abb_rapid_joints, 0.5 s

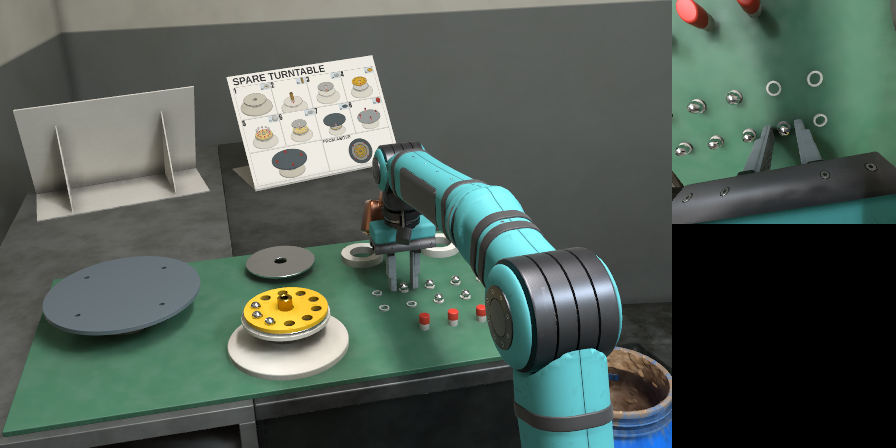R joints 9 15 82 0 82 2, 803 -120 28, 0 0 -100, 19 98 0, 30. Camera -316 416 701, 86 -31 -41, -37 -93 -5
MoveAbsJ [9.1,15.2,82.3,-0.1,82.5,1.7], vmax, fine, tool0;
g_MoveTo 29.5;

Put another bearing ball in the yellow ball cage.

g_MoveTo 0.0;
